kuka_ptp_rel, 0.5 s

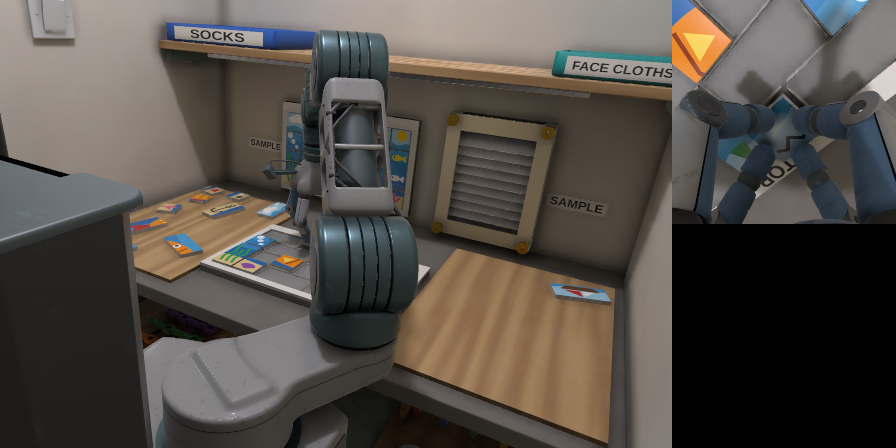R joints 27 -63 32 84 0 64 37, 563 190 50, 0 0 -100, 100 -1 0, 28, tips 0 -23 155, 22 0 155, 0 23 155, -25 0 155. Torso joints 538. Base. Camera -268 -282 455, 83 42 -37, 47 -88 6

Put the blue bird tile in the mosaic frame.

PTP_REL {A1 -0.01, A2 -0.10, A3 0.89, A4 0.54, A5 -0.02, A6 -1.44, A7 0.14}
GRIP(24.3)
SET_thumb({thumb_x 0.0, thumb_y -16.0, thumb_z 6.1})
SET_index({index_x 20.9, index_y 0.0, index_z 8.3})
SET_middle({middle_x 0.0, middle_y 20.9, middle_z 9.1})
SET_ring({ring_x -18.0, ring_y 0.0, ring_z 8.0})
